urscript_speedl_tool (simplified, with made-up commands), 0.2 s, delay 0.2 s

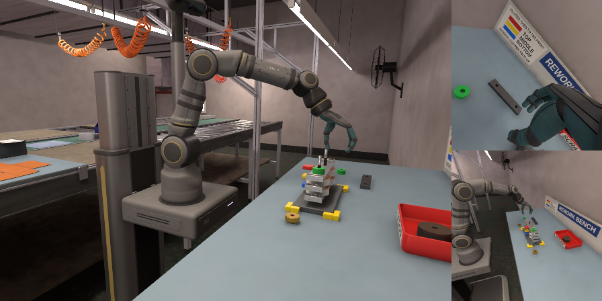R 340 149 833, 0 100 -1, 89 0 -46, 44, tips 13 11 105, 18 68 106, 4 68 106. Base. Camera 258, 0 19 98, 100 0 0

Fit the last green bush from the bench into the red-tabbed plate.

speedl(in_tool([0.174, 0.013, 0.123, 0.00, 0.00, 0.00]), a=5)
rq_move(115)
set_thumb([0.000, 0.000, 0.000])
set_index([0.000, 0.000, 0.000])
set_middle([0.000, 0.000, 0.000])
set_base([0.000, 0.000, 0.00])
